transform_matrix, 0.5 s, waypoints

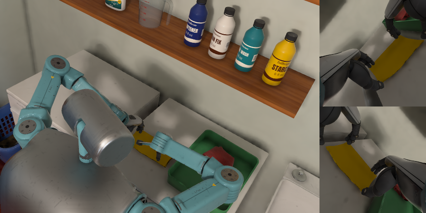R 496 -29 922, 6 2 -100, 97 23 6, 62, tips 15 9 125, 21 85 125, 4 85 126. L 487 125 923, 6 0 -100, -99 13 -6, 61, tips 15 -9 125, 21 -85 126, 4 -85 125. Base. Camera -306 -416 1982, 65 36 -67, 58 -80 14
right matrix: -0.226 0.972 0.057 0.496 0.974 0.225 0.016 -0.029 0.002 0.059 -0.998 0.922; gripper: 0.062; thumb: 0.015 0.009 0.125; index: 0.021 0.085 0.125; middle: 0.004 0.085 0.126
left matrix: -0.125 -0.990 0.062 0.487 -0.992 0.125 -0.005 0.125 -0.003 -0.063 -0.998 0.923; gripper: 0.061; thumb: 0.015 -0.009 0.125; index: 0.021 -0.085 0.126; middle: 0.004 -0.085 0.125
base: 0.000 0.000 0.000

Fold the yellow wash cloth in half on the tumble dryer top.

right matrix: -0.117 0.991 0.059 0.487 0.993 0.117 0.006 -0.034 -0.001 0.059 -0.998 0.911; gripper: 0.029; thumb: 0.015 0.025 0.125; index: 0.021 0.067 0.125; middle: 0.004 0.067 0.126
left middle: 0.004 -0.085 0.126
